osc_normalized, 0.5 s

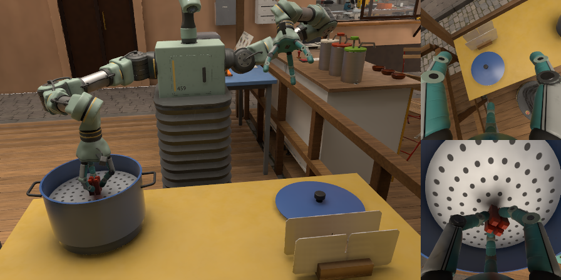R 538 -316 162, 0 -4 -100, -2 -100 4, 23, tips 0 -11 145, 22 12 146, -19 11 145. L 354 319 434, 68 -7 -73, 2 -99 12, 142, tips 0 82 147, 71 -41 147, -71 -41 147. Base. Camera 1457 -51 694, -91 8 -41, 10 99 -3

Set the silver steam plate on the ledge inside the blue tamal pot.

[0.003, 0.000, -0.358, 0.000, 0.000, 0.000, 0.88, 0.000, 0.000, 0.000, 0.000, 0.000, 0.000, 0.000, 0.000, 0.000, 0.000, -0.002, 0.000, 0.000, 0.000, 0.000, -1.00, 0.000, 0.000, 0.000, 0.000, 0.000, 0.000, 0.000, 0.000, 0.000, 0.000, 0.000, 0.000]
